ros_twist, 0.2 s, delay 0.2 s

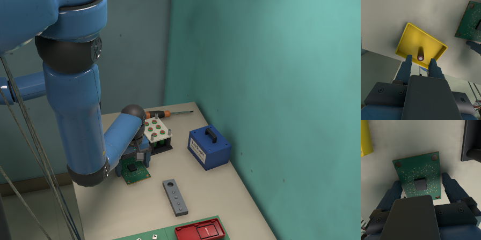R 364 -5 12, 0 0 -100, 99 -14 0, 94. L 289 159 99, 0 0 -100, -14 -99 0, 40. Base. Camera -215 -873 1076, 52 58 -63, 79 -61 9

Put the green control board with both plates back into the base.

right_twist: {linear: {x: 0.001, y: 0.001, z: 0.015}, angular: {x: 0.00, y: 0.00, z: 0.00}}
right_gripper: {position: 0.076}
left_twist: {linear: {x: 0.000, y: 0.000, z: 0.000}, angular: {x: 0.00, y: 0.00, z: 0.00}}
left_gripper: {position: 0.040}
cmd_vel: {linear: {x: 0.000, y: 0.000}, angular: {z: 0.00}}
